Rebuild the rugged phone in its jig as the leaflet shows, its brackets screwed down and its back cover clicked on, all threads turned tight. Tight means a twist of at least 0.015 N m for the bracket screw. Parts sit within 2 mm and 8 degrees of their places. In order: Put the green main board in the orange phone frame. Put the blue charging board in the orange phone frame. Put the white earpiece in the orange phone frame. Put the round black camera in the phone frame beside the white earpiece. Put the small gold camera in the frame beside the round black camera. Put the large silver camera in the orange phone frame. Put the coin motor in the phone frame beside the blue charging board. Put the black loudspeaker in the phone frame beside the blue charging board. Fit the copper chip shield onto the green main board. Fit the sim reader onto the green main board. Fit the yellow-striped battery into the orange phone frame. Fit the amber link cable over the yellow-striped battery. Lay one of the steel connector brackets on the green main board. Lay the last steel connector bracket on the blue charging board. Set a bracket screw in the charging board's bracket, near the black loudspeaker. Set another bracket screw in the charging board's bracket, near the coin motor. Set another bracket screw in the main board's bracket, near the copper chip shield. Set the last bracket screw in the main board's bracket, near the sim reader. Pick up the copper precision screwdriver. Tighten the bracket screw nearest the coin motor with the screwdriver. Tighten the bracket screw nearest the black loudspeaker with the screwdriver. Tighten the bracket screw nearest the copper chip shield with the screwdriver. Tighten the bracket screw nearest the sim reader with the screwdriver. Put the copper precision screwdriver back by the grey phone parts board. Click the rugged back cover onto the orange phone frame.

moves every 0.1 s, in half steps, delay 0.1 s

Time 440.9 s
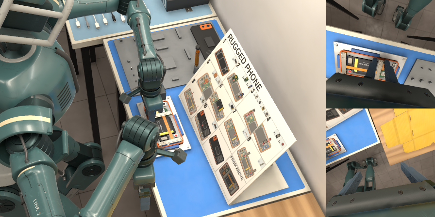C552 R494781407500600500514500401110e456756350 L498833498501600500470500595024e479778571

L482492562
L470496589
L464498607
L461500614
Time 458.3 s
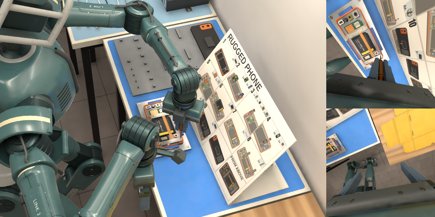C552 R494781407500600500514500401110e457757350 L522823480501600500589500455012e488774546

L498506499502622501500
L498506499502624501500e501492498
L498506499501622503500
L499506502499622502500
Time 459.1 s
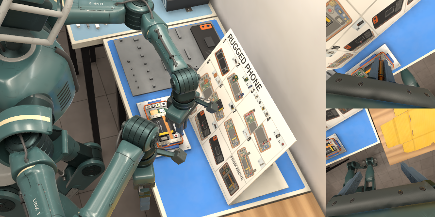C552 R494781407500600500514500401110e456756350 L522823480501600500437501422012e488770547

L499506502502622501500e500494500
L499506502502622501500
L499506502502622501500
L499506502502622501500e500494500
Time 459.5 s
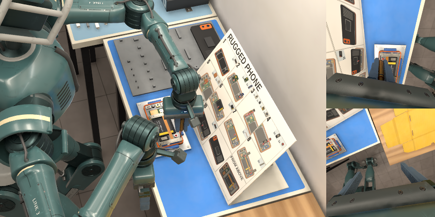C552 R494781407500600500514500401110e456756350 L522823480501600500400501500012e488769547

Re504506502 L499506502502622501500
L501506503500622500500e502492501
L501506503500622500500
L500506500500624500500
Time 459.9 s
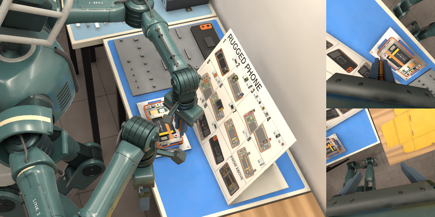C552 R494781407500600500514500401110e457757350 L522823480500600500437500578012e488768547

L500506500503622499500
L500506500501622498500e501494498
L499506502500622500500
L499506502500624500500
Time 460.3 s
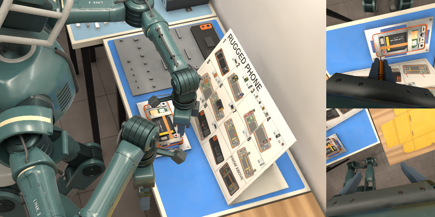C552 R494781407500600500514500401110e456756350 L522823480501600500532500595012e488767547

L500504500502614501500
L500504500502574501500
hold
L499504502500506500500
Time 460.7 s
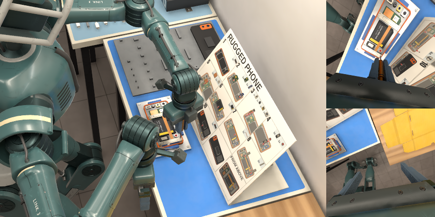C552 R494781407500600500514500401110e456756350 L522823480501600501583499556012e488767547

hold
hold
L500500500
L500498500500492500500
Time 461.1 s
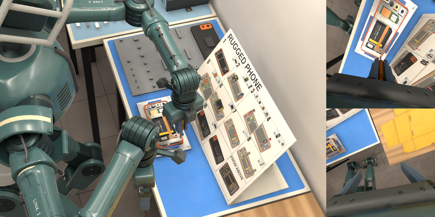C552 R494781407500600500514500401110e456756350 L522823480501600500584499555012e488767547

L500496500500450500500e501494498
L500496500500406500500
L500500500500386500500
L500502500500380500500e501504498
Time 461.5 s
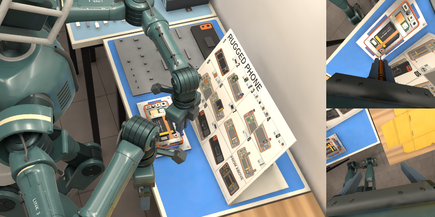C552 R494781407500600500514500401110e456756350 L522823480501600500551499586012e488766547

L500500500500378500500
L500498500500378500500e501500498
L500500500500378500500
L500500500500380500500
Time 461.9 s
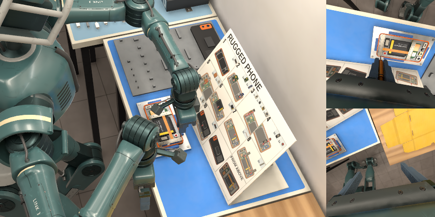C552 R494781407500600500514500401110e456756350 L522823480501600500454500589012e488767547

L498500499500380500500e501502498
L498500499500378500500
L500500500500378500500
L500500500500378500500e500500500
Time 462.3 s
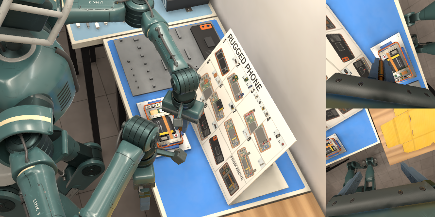C552 R494781407500600500514500401110e456756350 L522823480501600501405501531012e488768547

L500500500500378500500
L500500500500380500500
L500500500500380500500
L500500500500378500500e500502500
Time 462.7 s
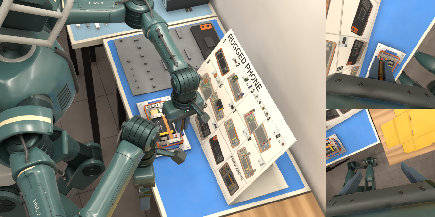C552 R494781407500600500514500401110e457757350 L522823480501600501416501446012e488769547

L500500500500378500500
L500498500500378500500
L500500500498380499500
L500500500500378500500
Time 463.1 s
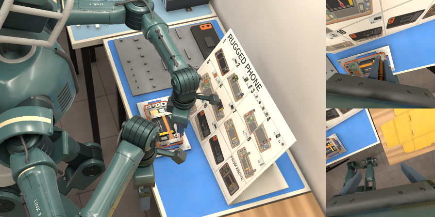C552 R494781407500600500514500401110e457757350 L522823480501600501501501400012e488771547

L500500500500380500500e498506499
L501500498500380500500
L500500500500380500500
L500502500500378500500e500506500
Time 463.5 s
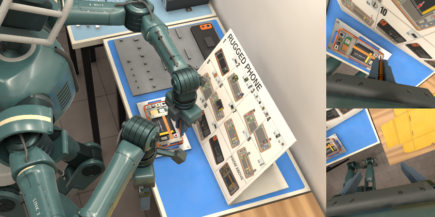C552 R494781407500600500514500401110e456756350 L522823480500600501571500429012e488772546

L500500500500378500500
L500500500500386500500
L500504500500428500500
L500508500501482498500
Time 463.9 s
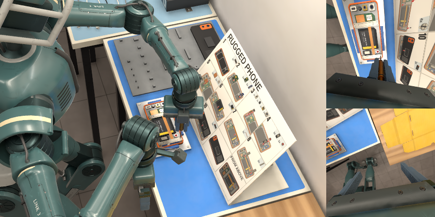C552 R494781407500600500514500401110e457757350 L522823480500600500600500505012e488774546

L500506500500546500500
L500504500500594500500e501488503
L500504500500616500500
L500504500500624500500
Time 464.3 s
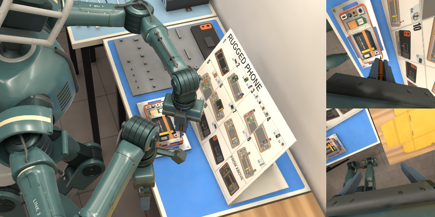C552 R494781407500600500514500401110e457756350 L522823480501600501590500456012e488773546

L500504500500624500500
L500504500500622500500e502490501
L500504500500624500500
L500502500500624500500
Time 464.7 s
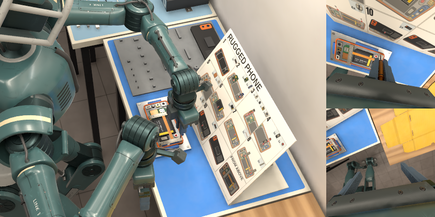C552 R494781407500600500514500401110e457757350 L522823480501600501532500405012e488772546

L500502500500624500500
L500504500500622500500e502488501
L500504500500620500500
L500502500500622500500
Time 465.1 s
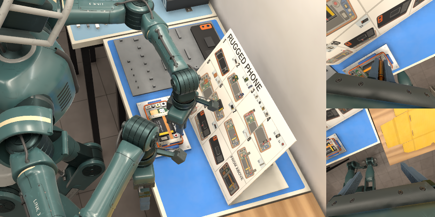C552 R494781407500600500514500401110e457757350 L522823480501600500436501423012e488770547

L500502500500622500500
L500502500500622500500e501492498
L500502500500622500500
L500502500500622500500
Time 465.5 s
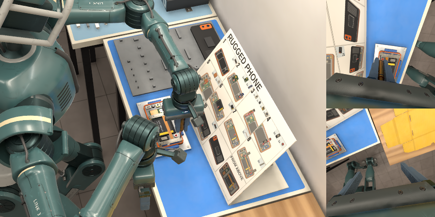C552 R494781407500600500514500401110e457757350 L522823480501600500400501490012e488769547

L500502500500620500500
L500502500500620500500e501494498
L500502500500622500500
L500502500501622498500
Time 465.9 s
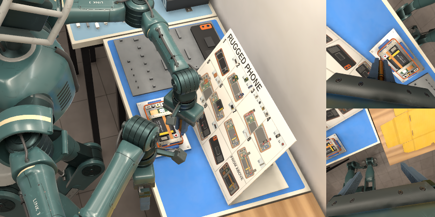C552 R494781407500600500514500401110e456756350 L522824480500600500438500578012e488768547

L500502500501622498500
L500502500500622500500e500494500
Re502504501 L500502500500620500500
L500502500500622500500e500496500
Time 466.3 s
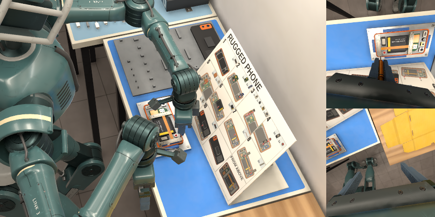C552 R494781407500600500514500401110e456756350 L522824480501600500511500599012e488767547

L500502500500622500500
L500502500500612500500
L500502500500572500500
L500502500500528500500
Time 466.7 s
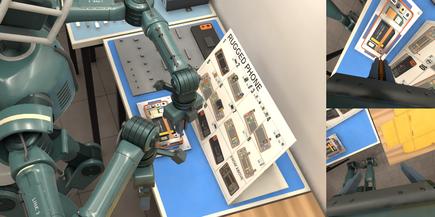C552 R494781407500600500514500401110e456755350 L522824480501600500581499559012e488767547

hold
hold
L500498500
L500494500500490500500
L500494500500450500500
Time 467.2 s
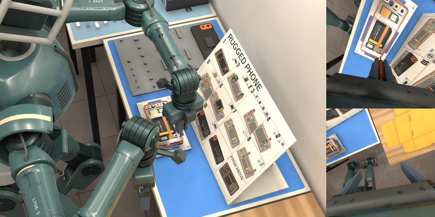C552 R494781407500600500514500401110e456756350 L522824480501600500584499554012e488767547

L500496500500406500500
L500500500500382500500
L500500500500378500500e501500498
L500500500500378500500
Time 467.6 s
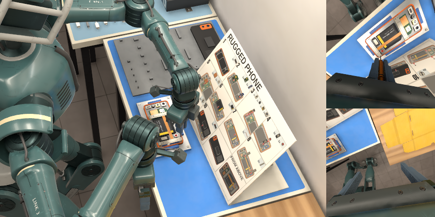C552 R494781407500600500514500401110e456756350 L522823480501600500541499591012e488768547

L500498500500380500500
L500500500499380502500
L500500500500380500500e500502500
L500500500500378500500
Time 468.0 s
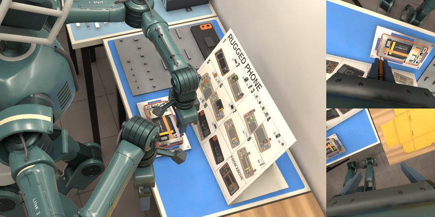C552 R494781407500600500514500401110e456756350 L522823480501600500455500589012e488769547

L500498500500380500500
L500500500500378500500
L500500500500378500500
L498502499500378500500e499506497
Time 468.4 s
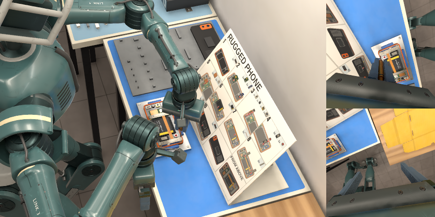C552 R494781407500600500514500401110e456756350 L522823480501600500400501509012e488771547

L500500500500380500500
L500500500500380500500
L500502500499378502500e500506500
L500500500500378500500
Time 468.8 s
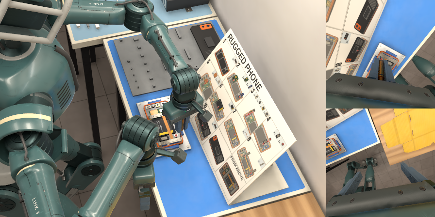C552 R494781407500600500514500401110e456756350 L522823480501600501430501429012e488772546

L500498500500378500500
L498498499500378500500
L500500500500378500500
L500500500500378500500e498508499
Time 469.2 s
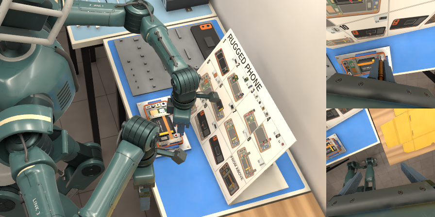C552 R494781407500600500514500401110e456756350 L522823480500600501500501400012e487774546

L502500501500378500500
L502500501500380500500
L500502500500378500500
L501500498500378500500
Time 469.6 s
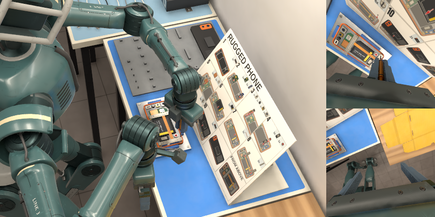C552 R494781407500600500514500401110e456756350 L522823480500600501578500438012e487776545

L500500500500388500500e499508497
L500504500501428498500
L500508500501480498500
L498506499500544500500
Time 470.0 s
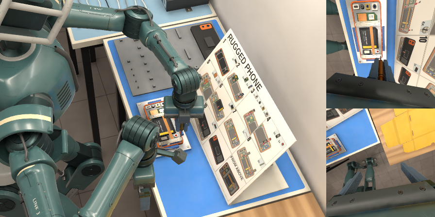C552 R494781407500600500514500401110e456756350 L522823480501600501600499509012e487779545

L498506499499594502500
L498506499499618502500
L498506499500622500500e503486503
L498506499500624500500
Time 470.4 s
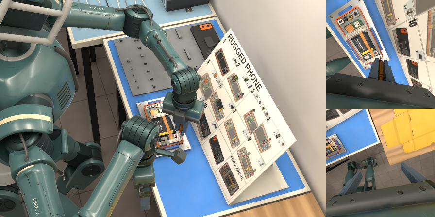C552 R494781407500600500514500401110e456756350 L522823480501600500590499456012e487778545

L500506500501624503500
L500506500501624503500
L499506502500626500500e503486503
L499506502500624500500
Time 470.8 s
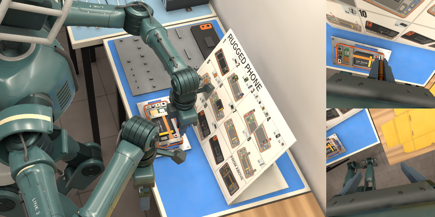C552 R494781407500600500514500401110e456756350 L522823479501600501521501402012e487775546

L499506502500624500500
L499506502502624501500
L499506502502622501500e502486501
L502506501502624501500
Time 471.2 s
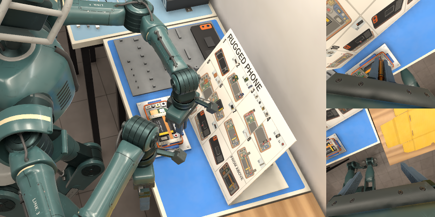C552 R494781407500600500514500401110e456756350 L522823480501600500437501422012e488773547

L502506501500624500500
L502506501500622500500
L502506501500624500500
L502506501501624498500e501488503
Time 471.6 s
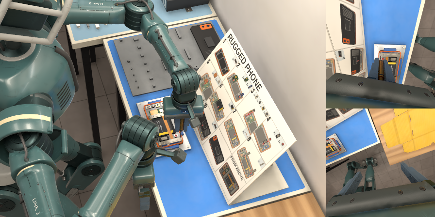C552 R494781407500600500514500401110e456756350 L522823480500600500401500511012e488770546

L502506501501624498500
L502506501500624500500
L500506500500622500500
L500504500500624500500e499496502
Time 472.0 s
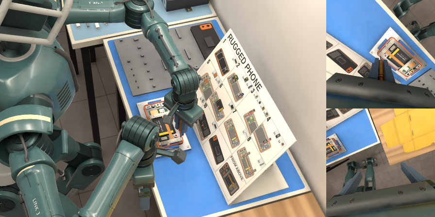C552 R494781407500600500514500401110e456756350 L522823480501600501437500578012e488769547

L500504500500624500500
L500506500500624500500
L500504500500622500500e500494500
L500504500500622500500
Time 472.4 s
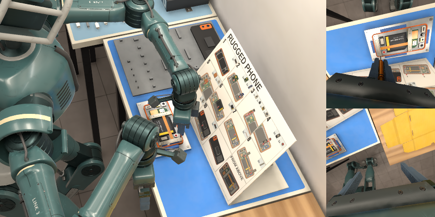C552 R494781407500600500514500401110e456755350 L522823480501600501522499598012e488768547

L500504500500614500500
L500504500500574500500
hold
hold
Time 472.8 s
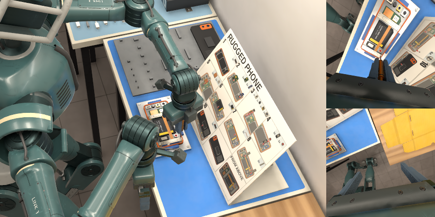C552 R494781407500600500514500401110e456755349 L522823480501600501583499555012e488767547

hold
L500500500
L500498500500492500500
L500496500500450500500e502492501
Re504506502 L500496500500406500500
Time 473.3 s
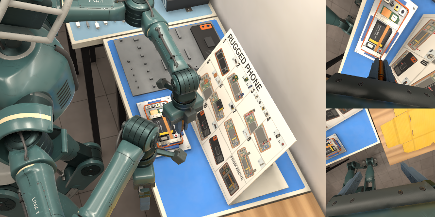C552 R494781407500600500514500401110e456755349 L522823480501600501582499557012e488767547

L502498501500384500500
L500498500500380500500
L498502499500380500500
L500500500500380500500
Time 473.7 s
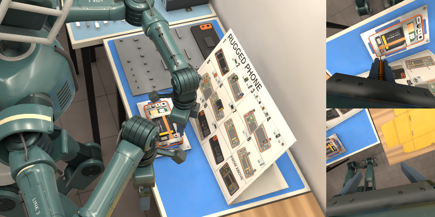C552 R494781407500600500514500401110e456756350 L522823480501600501519499598012e488766547

L500500500500380500500
L500500500500378500500
L500500500500378500500e499502502
L500500500500378500500
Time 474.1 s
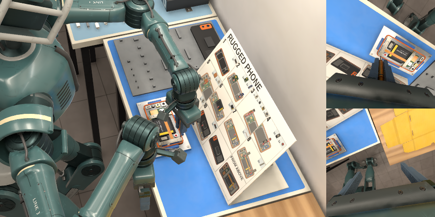C552 R494781407500600500514500401110e456756350 L522823480501600501436500577012e488769547

L500500500500380500500
L500500500500378500500
L500500500500380500500e500502500
L500500500500380500500
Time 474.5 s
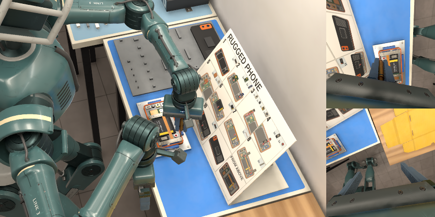C552 R494781407500600500514500401110e456756350 L522823480501600501400501498012e488770547

L500500500500378500500
L498500499500378500500
L500500500500378500500
L500500500500380500500e498508499
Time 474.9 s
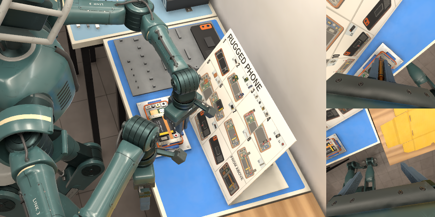C552 R494781407500600500514500401110e456756350 L522823480501600501439501421012e488772546

L500500500500380500500
L500500500500378500500
L500500500500378500500e498510499
L500500500500378500500
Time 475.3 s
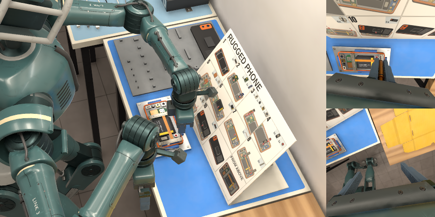C552 R494781407500600500514500401110e456755350 L522823480500600501522501403012e487774546

L500500500500380500500
L500500500500378500500e498510499
L502500501500378500500
L500500500500388500500
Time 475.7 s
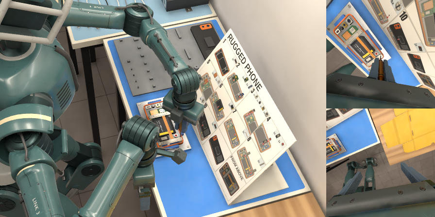C552 R494781407500600500514500401110e456755350 L522823480500600501590500457012e487776545

L500506500500428500500
L500508500501472498500
hold
hold
